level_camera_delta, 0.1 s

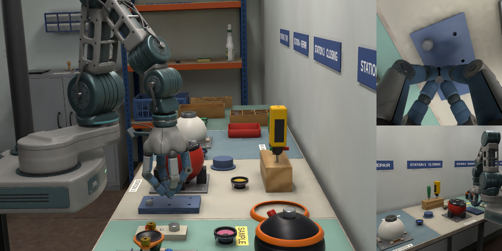R -65 409 1222, 0 100 0, 94 0 34, 12, tips 0 -15 157, 16 0 157, 0 16 157, -16 0 157. Base. Camera 467, -1 20 98, 100 4 0

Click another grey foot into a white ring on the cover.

R499468516500500500488t500507497i489500494m500488494r511500495 B500500500
